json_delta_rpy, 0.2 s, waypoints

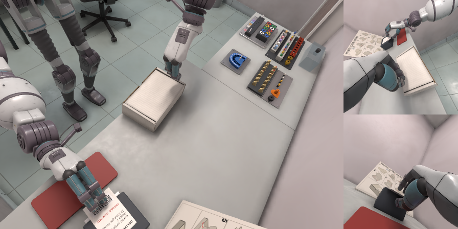R 808 -470 927, 89 -15 -42, 42 -7 91, 26, tips 21 34 153, 30 81 154, 6 80 154. L 727 -25 986, 11 13 -99, -22 97 10, 0, tips 21 -49 152, 30 -64 155, 6 -63 154. Base. Camera 926 -480 1498, -18 50 -85, 80 58 18

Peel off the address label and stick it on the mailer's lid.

{"right": {"position": {"x": -1.1, "y": -0.1, "z": 0.7}, "grip": 0.13, "thumb": {"thumb_x": 0.1, "thumb_y": 4.5, "thumb_z": 0.0}, "index": {"index_x": 0.0, "index_y": -7.3, "index_z": 0.0}, "middle": {"middle_x": 0.0, "middle_y": -7.3, "middle_z": 0.0}}, "left": {"position": {"x": -0.5, "y": -0.2, "z": 0.6}, "rotation": {"roll": 0.4, "pitch": 0.1, "yaw": 0.2}, "thumb": {"thumb_x": 0.3, "thumb_y": -2.7, "thumb_z": -0.3}, "index": {"index_x": -0.6, "index_y": 2.9, "index_z": -0.8}, "middle": {"middle_x": 0.1, "middle_y": 0.8, "middle_z": 0.1}}, "base": {"forward": 0.2, "left": -0.1, "turn_left": 0.0}}
